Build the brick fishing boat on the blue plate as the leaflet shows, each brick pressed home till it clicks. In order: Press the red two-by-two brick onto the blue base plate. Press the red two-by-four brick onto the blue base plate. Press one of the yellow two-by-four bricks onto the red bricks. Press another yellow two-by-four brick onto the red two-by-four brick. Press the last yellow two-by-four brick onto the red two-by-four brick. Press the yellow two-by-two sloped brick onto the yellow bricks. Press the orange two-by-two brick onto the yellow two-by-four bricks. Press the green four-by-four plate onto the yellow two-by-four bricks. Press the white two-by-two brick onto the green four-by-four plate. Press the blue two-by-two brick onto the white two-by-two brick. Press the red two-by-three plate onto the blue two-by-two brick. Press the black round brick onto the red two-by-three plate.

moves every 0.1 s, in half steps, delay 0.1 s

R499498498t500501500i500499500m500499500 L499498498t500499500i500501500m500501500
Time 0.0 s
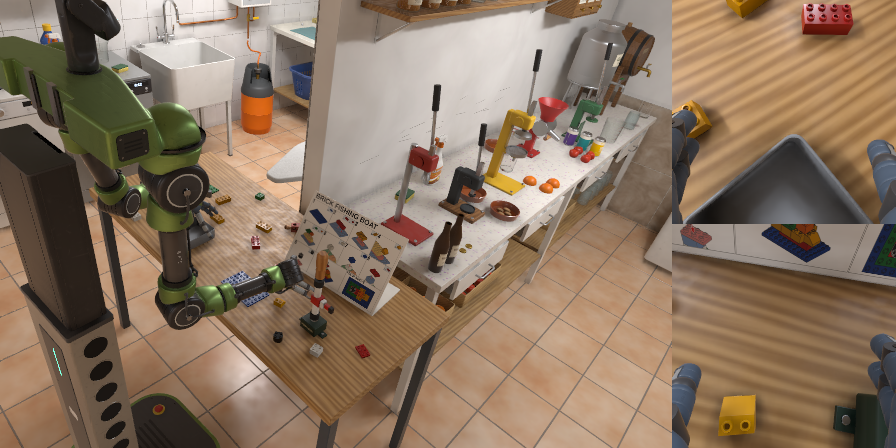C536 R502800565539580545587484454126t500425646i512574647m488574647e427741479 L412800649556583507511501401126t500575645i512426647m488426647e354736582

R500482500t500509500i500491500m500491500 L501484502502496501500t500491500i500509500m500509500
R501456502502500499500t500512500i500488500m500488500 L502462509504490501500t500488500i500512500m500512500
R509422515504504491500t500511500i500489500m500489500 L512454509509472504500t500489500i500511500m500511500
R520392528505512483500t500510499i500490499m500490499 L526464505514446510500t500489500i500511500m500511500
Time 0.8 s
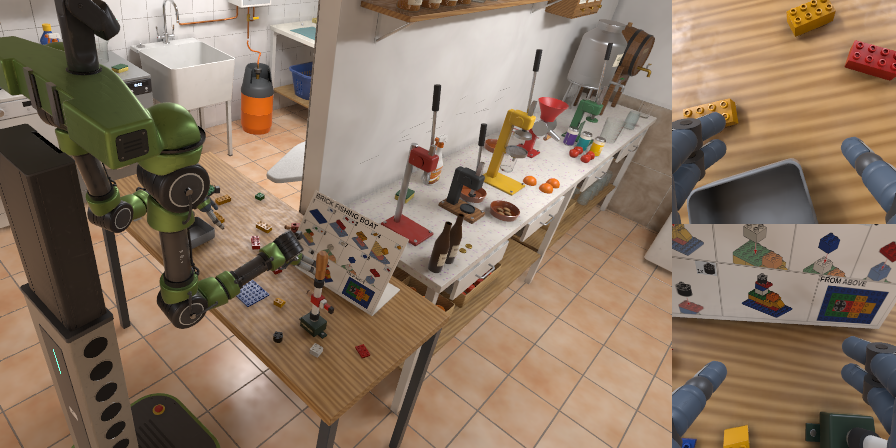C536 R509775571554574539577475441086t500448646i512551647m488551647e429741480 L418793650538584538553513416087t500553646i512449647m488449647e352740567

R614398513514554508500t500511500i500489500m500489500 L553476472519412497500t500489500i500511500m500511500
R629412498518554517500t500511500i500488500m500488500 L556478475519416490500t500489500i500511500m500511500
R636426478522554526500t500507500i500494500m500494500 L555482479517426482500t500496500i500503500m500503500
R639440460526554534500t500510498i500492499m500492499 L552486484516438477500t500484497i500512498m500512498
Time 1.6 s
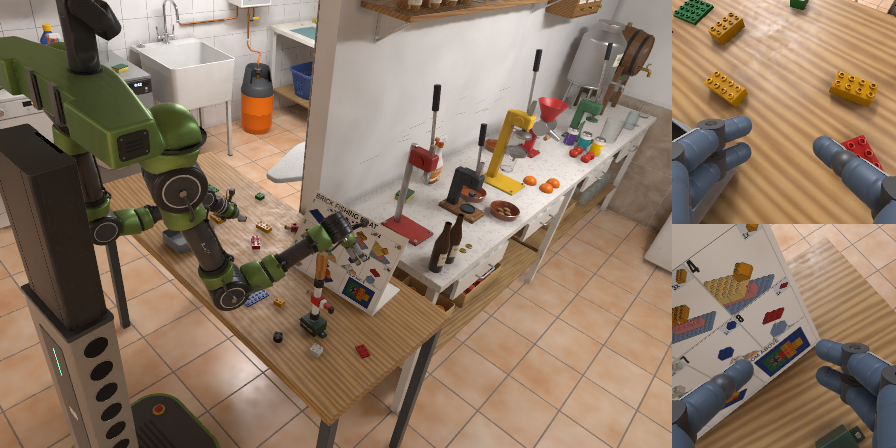C536 R551753562549584524528512405044t500470644i512530646m488530646e455737494 L434788645505574567598510482042t500528644i512470645m488470645e348741554

R541556383539556558500t500493502i500504501m500504501
R517574378536554561500
R492586378527550563500t500492502
R473592381521546563500
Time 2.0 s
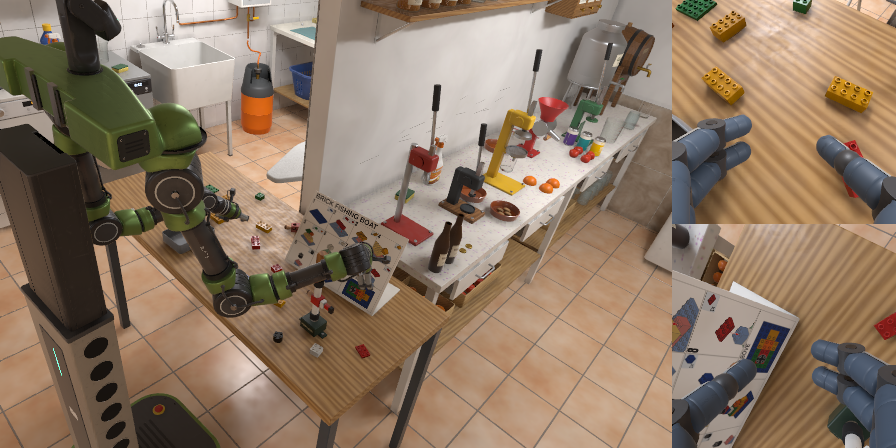C536 R558761545530590531493534406042t500470645i512529646m488529646e459736489 L435787645504573568599507486050t500534645i512467647m488467647e348741554

R455596389510540565500
R438596395504534565500i500501500m500501500
R424592404497524565500
R411588415492514564500
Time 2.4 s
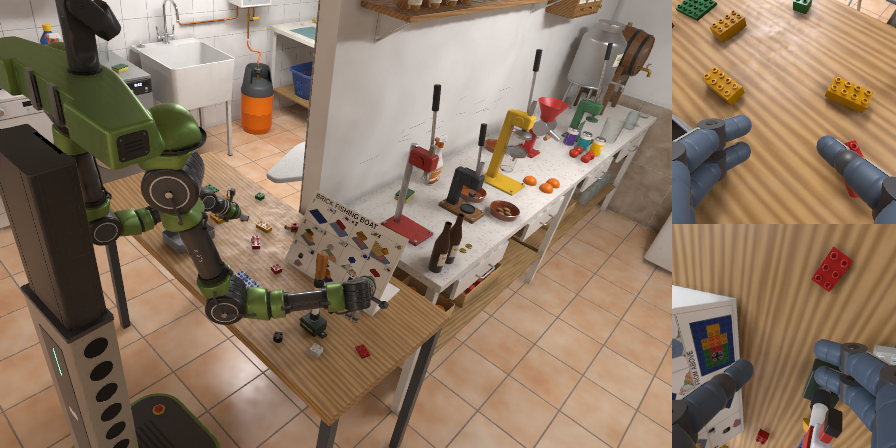C536 R550779524499594535454531417047t500467645i512531646m488531646e456737483 L435788645504573568599507486051t500534645i512467647m488467647e348741555

R403578427489502559500
R404568440486492552500
R417554456489488543500
R435544471490488530500
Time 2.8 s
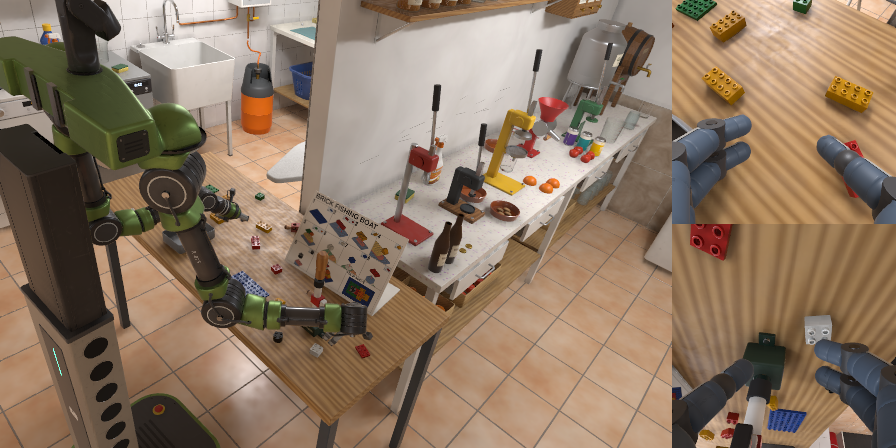C536 R533793512468590530446509416047t500467645i512532646m488532646e455737480 L435788645504573568599507486051t500534645i512467647m488467647e348741555

R459530483493490519500
R477516492
hold
hold
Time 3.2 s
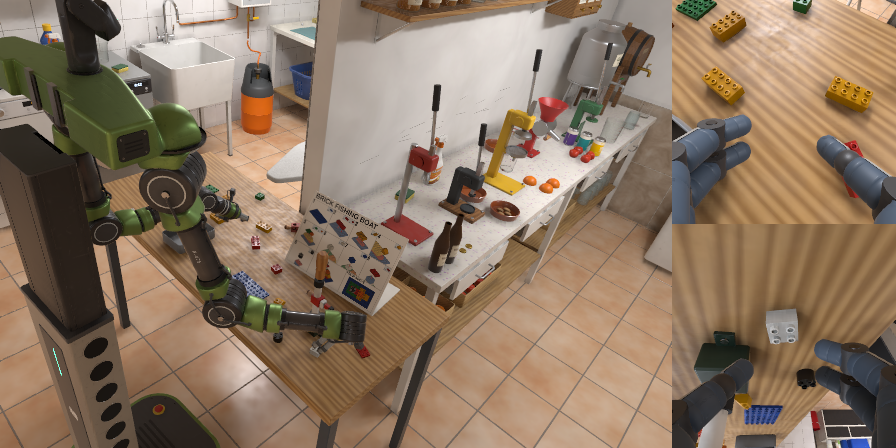C536 R527798509457587525450500414047t500467645i512532646m488532646e456737480 L435788645504573568599507486051t500534645i512467647m488467647e348741555

R496498499
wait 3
L496498499
R496496499 L494498500
hold
hold
